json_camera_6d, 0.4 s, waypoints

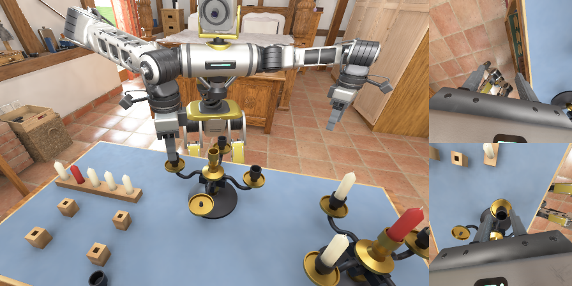R -110 19 515, -1 81 59, -20 -58 79, 38. L 391 -69 654, -1 81 59, -67 43 -61, 67. Base. Camera 488, 1 -81 -59
{"right": {"position": [-0.110, 0.019, 0.515], "rotation": [-0.980, 0.108, -0.170, -0.201, -0.580, 0.789], "gripper": 0.038}, "left": {"position": [0.391, -0.069, 0.654], "rotation": [0.742, 0.402, -0.536, -0.670, 0.430, -0.605], "gripper": 0.067}, "base": [0.000, 0.000, 0.000]}

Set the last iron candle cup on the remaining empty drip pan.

{"right": {"position": [-0.155, 0.020, 0.476], "rotation": [-0.993, 0.061, 0.103, 0.048, -0.582, 0.812], "gripper": 0.050}, "left": {"position": [0.390, -0.069, 0.654], "rotation": [0.742, 0.402, -0.536, -0.670, 0.430, -0.605], "gripper": 0.067}, "base": [0.000, 0.000, 0.000]}
